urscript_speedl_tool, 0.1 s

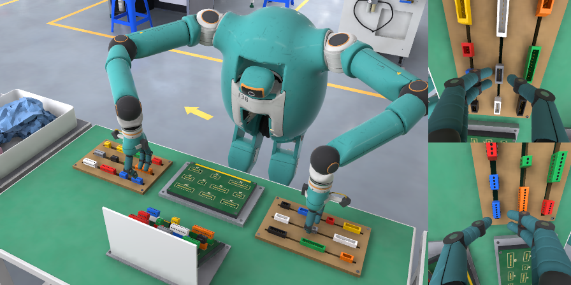R -226 817 980, 2 100 4, 45 -5 89, 26, tips 0 -22 145, 12 21 147, -12 21 147. L 287 838 780, 2 100 4, -45 4 -89, 25, tips 0 22 146, 12 -21 146, -12 -21 146. Base. Camera 880, 1 58 81, 100 -2 0

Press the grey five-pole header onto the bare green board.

speedl(in_tool([0.000, 0.000, 0.000, 0.00, 0.00, 0.00]), a=5) # right
rq_move(202) # right
set_thumb([0.000, 0.000, 0.000]) # right
set_index([0.000, 0.000, 0.000]) # right
set_middle([0.000, 0.000, 0.000]) # right
speedl(in_tool([0.000, 0.003, 0.018, 0.00, 0.00, 0.00]), a=5) # left
rq_move(204) # left
set_thumb([0.000, 0.000, 0.000]) # left
set_index([0.000, 0.000, 0.000]) # left
set_middle([0.000, 0.000, 0.000]) # left
set_base([0.000, 0.000, 0.00])
